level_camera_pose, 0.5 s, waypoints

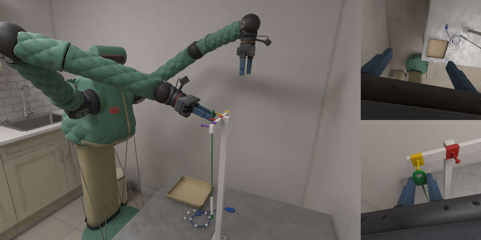R 109 187 703, 84 35 -42, -45 0 -89, 24. L 310 49 998, 0 100 0, -52 0 -85, 110. Camera 657, 0 28 96, 100 -1 0
R527547426584535458455500411024 L577512499500600500448500415110

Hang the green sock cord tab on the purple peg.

R511547401584534458455500411001
